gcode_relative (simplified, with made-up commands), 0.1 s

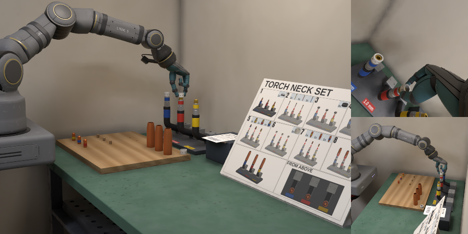R 678 100 184, 3 -11 -99, 100 3 3, 8, tips 14 25 104, 13 53 106, 6 38 52. Base. Camera -169 -1265 396, 51 84 -18, 86 -52 1

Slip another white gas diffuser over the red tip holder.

G91 G1 X-0.2 Y0.0 Z-2.3 A0.0 B0.0 C0.0 S0.0
